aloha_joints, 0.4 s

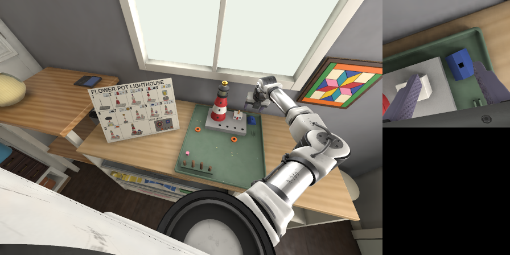R joints 44 87 -97 68 -100 65 27, 940 -117 119, 34 -2 -94, -1 -100 1, 72. Torso joints 675. Base. Camera 242 24 701, 60 20 -78, 32 -95 0
[0.771, 1.522, -1.687, 1.183, -1.741, 1.134, 0.473, 0.65, 0.675, 0.000, 0.000, 0.000]

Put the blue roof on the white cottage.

[0.730, 1.533, -1.721, 1.156, -1.808, 1.175, 0.819, 0.65, 0.675, 0.000, 0.000, 0.000]
